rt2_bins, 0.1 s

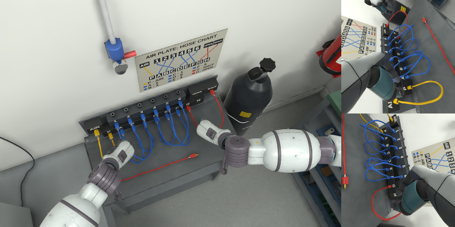R 668 -184 953, 39 -43 -81, 78 62 5, 7, tips 21 38 153, 24 77 155, 8 54 93. L 717 220 953, 53 29 -80, -39 92 7, 7, tips 21 -39 153, 24 -77 155, 9 -55 90. Base. Camera 347 153 2059, 36 -17 -92, -37 -93 2

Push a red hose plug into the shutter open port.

0 123 130 127 129 128 118 240 128 128 128 128 128 128 128 128 128 116 134 127 126 127 143 239 128 128 128 128 128 128 128 128 128 128 128 128
